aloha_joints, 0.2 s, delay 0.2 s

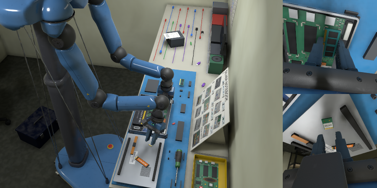R joints -5 12 86 -19 -109 -61, 467 -251 72, -18 -33 -93, 88 -47 0, 26. L joints -19 14 79 0 -93 -71, 500 70 37, 0 0 -100, 100 0 0, 29. Torso joints 810. Base. Camera 624 -1194 1259, -15 73 -67, 98 20 -1
[-0.335, 0.250, 1.371, -0.001, -1.620, -1.240, 0.31, -0.088, 0.201, 1.496, -0.335, -1.898, -1.067, 0.28, 0.810, 0.000, 0.000, 0.000]

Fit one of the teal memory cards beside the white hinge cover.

[-0.336, 0.252, 1.353, -0.001, -1.605, -1.239, 0.28, -0.088, 0.202, 1.494, -0.335, -1.898, -1.068, 0.28, 0.810, 0.000, 0.000, 0.000]
